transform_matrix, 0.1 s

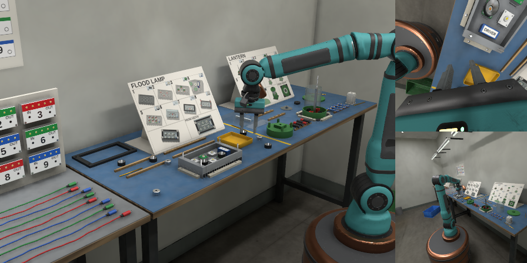R 449 329 107, 0 1 -100, 83 55 1, 38. Base. Camera -501 1696 730, 62 -70 -36, -75 -66 1
matrix: -0.552 0.834 0.005 0.449 0.834 0.552 0.006 0.329 0.003 0.007 -1.000 0.107; gripper: 0.038
base: 0.000 0.000 0.000

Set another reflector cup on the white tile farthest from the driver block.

matrix: -0.359 0.933 -0.002 0.437 0.933 0.359 -0.001 0.261 0.000 -0.002 -1.000 0.102
